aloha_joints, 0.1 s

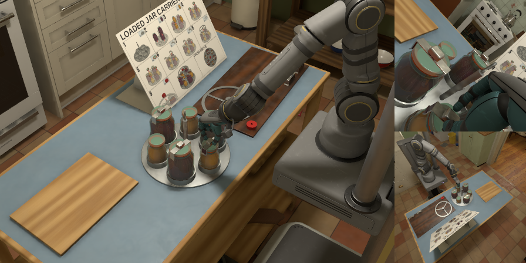R joints -28 5 20 134 -65 32 104, 359 221 916, 0 0 -100, 100 -5 0, 9, tips 13 24 104, 13 54 105, 6 38 53. Torso joints 537. Base. Camera -148 986 1816, 42 -59 -69, -81 -59 0
[-0.481, 0.088, 0.354, 2.339, -1.132, 0.564, 1.818, 0.12, 0.013, 0.024, 0.104, 0.013, 0.054, 0.105, 0.006, 0.038, 0.053, 0.537, 0.000, 0.000, 0.000]

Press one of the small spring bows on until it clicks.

[-0.490, 0.027, 0.372, 2.364, -1.056, 0.583, 1.768, 0.17, 0.013, 0.022, 0.104, 0.013, 0.057, 0.105, 0.006, 0.039, 0.056, 0.537, 0.000, 0.000, 0.000]
